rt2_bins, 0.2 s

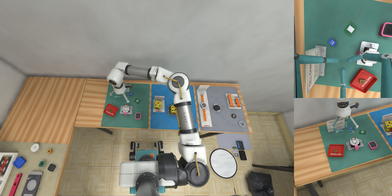R 527 170 30, 0 0 -100, -90 43 0, 30, tips 0 -21 168, 19 11 167, -19 11 168. Camera 134 -3 915, 40 -1 -92, -3 -100 0

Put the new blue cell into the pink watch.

0 144 108 117 128 128 110 211 128 128 128 128 128 128 128 128 128
